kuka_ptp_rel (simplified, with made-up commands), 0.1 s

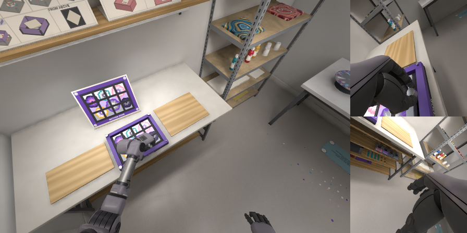R joints -50 14 133 0 -47 0, 213 -319 182, 0 -16 -99, 98 18 -3, 96, tips 15 -12 123, 26 105 124, 5 106 125, -16 106 122, -40 102 103. L joints 9 2 77 24 -53 -35, 522 233 82, 3 -3 -100, -89 45 -4, 11, tips 15 -33 124, 22 -60 126, 5 -58 124, -12 -43 56, -28 -40 51. Torso joints 787. Base. Camera 228 14 956, 52 11 -85, 21 -98 0

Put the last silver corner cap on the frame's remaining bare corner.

L: PTP_REL {A1 4.13, A2 -1.28, A3 -5.50, A4 1.18, A5 -0.44, A6 -4.67}
L: GRIP(0.4)
